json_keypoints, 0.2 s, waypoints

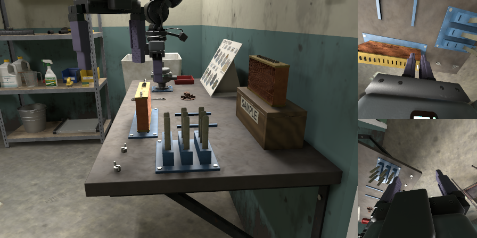R 463 2 315, 0 0 -100, 0 -100 0, 94. L 163 340 194, 0 -1 -100, 77 -64 1, 15. Base. Camera 903 -254 374, -69 64 -33, 68 73 -2
{"right": {"points": [463.3, 1.7, 434.7, 463.5, 58.6, 314.6, 463.4, -55.4, 314.7]}, "left": {"points": [162.4, 340.6, 314.2, 176.5, 328.7, 194.3, 149.2, 351.2, 194.1]}, "base": [0.0, 0.0, 0.000]}

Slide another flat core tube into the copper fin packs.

{"right": {"points": [463.1, 1.5, 434.3, 463.1, 58.5, 314.3, 463.1, -55.5, 314.3]}, "left": {"points": [213.3, 323.9, 313.9, 226.7, 312.5, 194.0, 199.6, 335.1, 193.9]}, "base": [0.1, 0.2, -0.001]}
